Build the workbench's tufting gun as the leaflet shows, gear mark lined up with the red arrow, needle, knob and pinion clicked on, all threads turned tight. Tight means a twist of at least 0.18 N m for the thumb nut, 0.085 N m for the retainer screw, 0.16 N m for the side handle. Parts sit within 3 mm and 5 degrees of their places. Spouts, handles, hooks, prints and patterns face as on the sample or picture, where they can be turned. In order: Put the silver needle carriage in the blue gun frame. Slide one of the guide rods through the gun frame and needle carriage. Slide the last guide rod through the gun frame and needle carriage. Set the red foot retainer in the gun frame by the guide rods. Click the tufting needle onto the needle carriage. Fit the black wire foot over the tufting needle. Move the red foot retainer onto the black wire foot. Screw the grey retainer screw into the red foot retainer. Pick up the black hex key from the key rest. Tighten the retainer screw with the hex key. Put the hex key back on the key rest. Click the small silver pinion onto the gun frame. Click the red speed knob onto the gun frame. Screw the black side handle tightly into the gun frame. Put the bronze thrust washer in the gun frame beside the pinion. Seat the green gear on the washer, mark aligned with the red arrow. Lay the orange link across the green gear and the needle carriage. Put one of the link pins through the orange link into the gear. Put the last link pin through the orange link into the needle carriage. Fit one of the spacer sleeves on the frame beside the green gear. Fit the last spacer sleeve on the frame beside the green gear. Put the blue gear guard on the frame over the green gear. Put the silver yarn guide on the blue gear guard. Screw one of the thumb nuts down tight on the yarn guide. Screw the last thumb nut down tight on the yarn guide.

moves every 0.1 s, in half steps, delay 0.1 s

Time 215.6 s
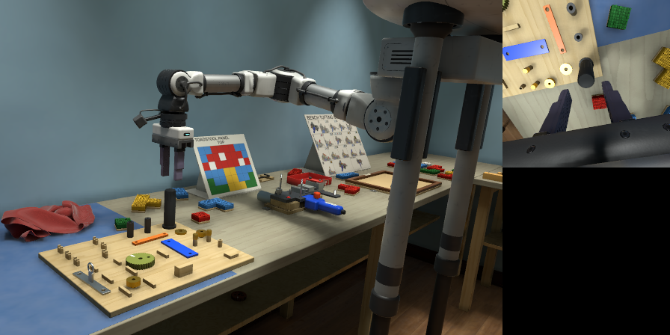C512 R454567506500600501427500568044e525504563

R500514500500500502500
hold
hold
hold
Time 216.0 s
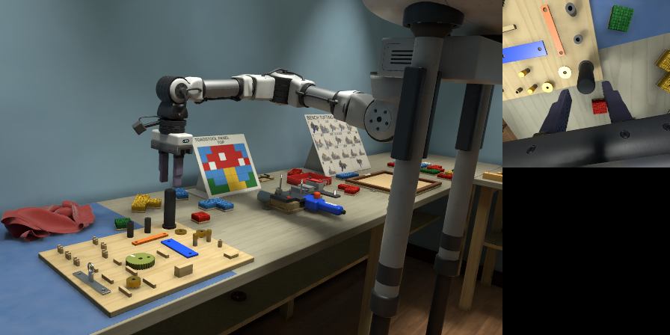C512 R454570506500600500426499568044e525506563

R502516502e500514502
R502532502e498522502
R502550500e499530504
R500554500
R500552500
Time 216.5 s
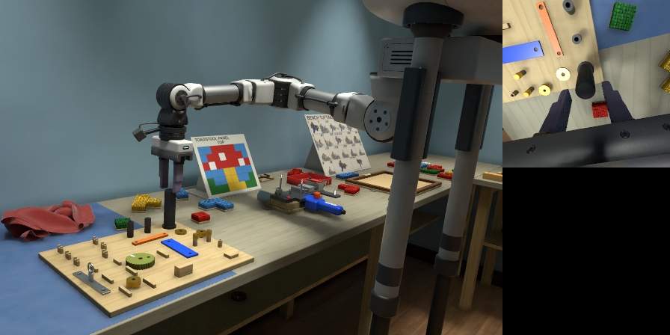C512 R454575506499600500427499568044e525509563

R500540500
R500528500
R500518500
hold
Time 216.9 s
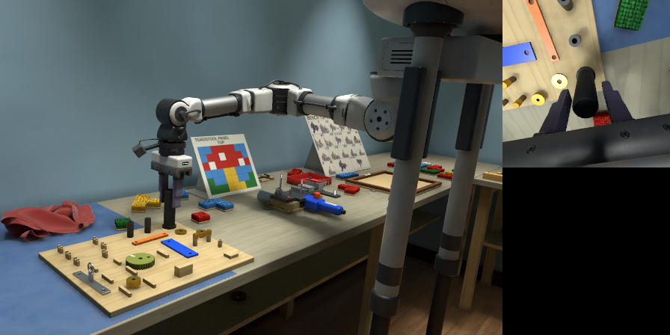C512 R454584506500600500426499568044e524514563

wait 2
R500500500500500500460
R500500500500500500460
R500500500500500500460
hold
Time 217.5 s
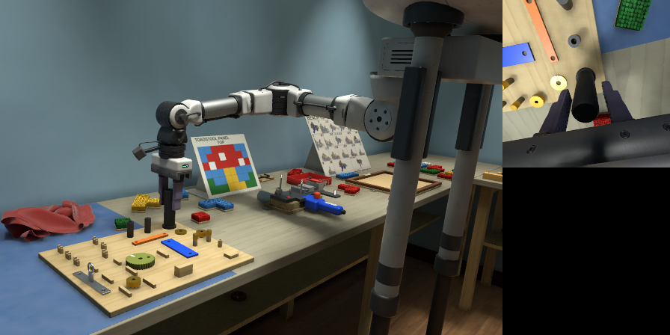C512 R454585506499600500426499568044e524514563

R500500500500500500464
hold
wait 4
R500480500
R502456500
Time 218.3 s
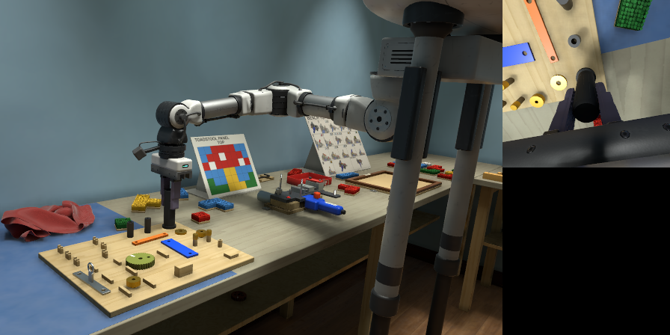C512 R454585506499600500426499568028e524514563

R505430503500498500500
R515418507500496500500
R530424521500492500500
R550442533500488498500
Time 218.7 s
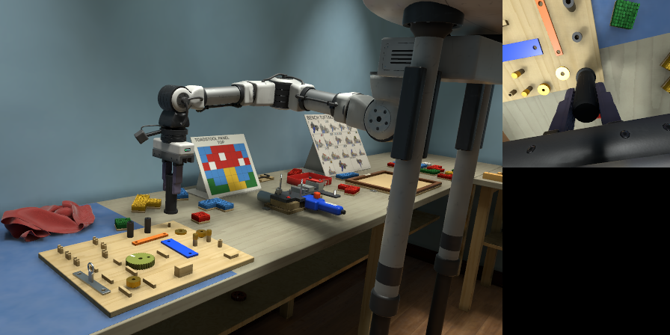C512 R456573507499600500426499567028e526508565

R571466548500482498500
R586482557500480500500
R595492564500478500500
R597492564500476498500
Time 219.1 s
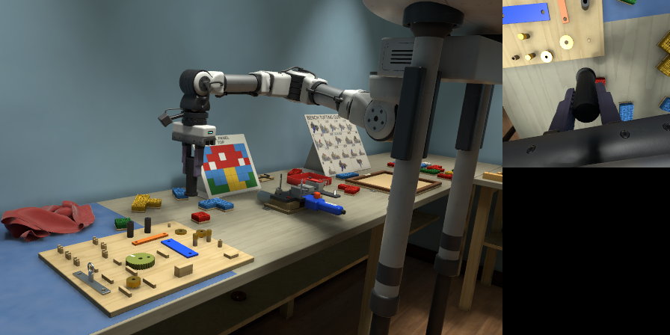C512 R469564516499600501419499558028e539503574

R597494564500476498500
R597494564500476498500
R596494566500476498500
R596492566498476498500e619514528
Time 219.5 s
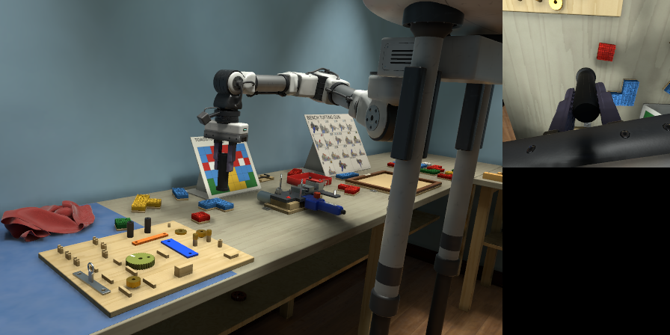C512 R489563528499600501410499544028e561502584

R595492564498476500500
R597494564500476500500
R597494564500476498500
R595492564500478498500
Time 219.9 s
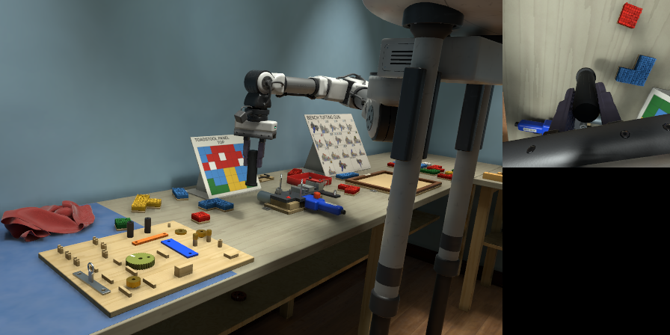C512 R508561542499600500404499528028e587505588

R595492564500478498500
R595494564500476500500
R595494564500476500500
R595492564500476500500
